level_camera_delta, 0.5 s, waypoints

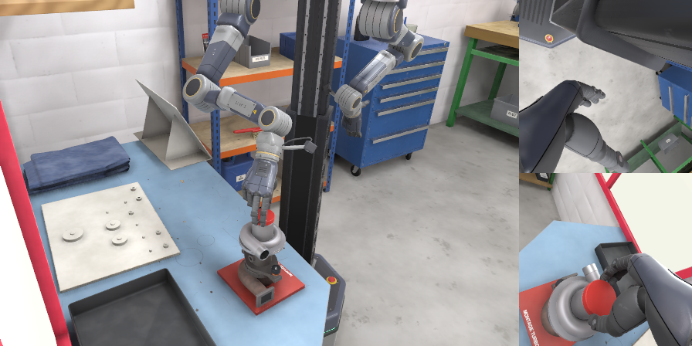R 29 634 883, -3 100 -1, -29 -1 -96, 53, tips 16 13 124, 24 81 126, 6 81 125, -10 43 56, -22 41 51. L 394 601 1474, 65 14 74, 28 -96 -7, 96, tips 15 12 123, 21 -106 124, 4 -106 125, -13 -107 122, -28 -104 102. Base. Camera 869, 2 50 86, 100 -3 0

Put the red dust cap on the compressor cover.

R500510501500500500486t500521497i499489499m500490498r500499500l500500500 L500500500500500500500 B501501500
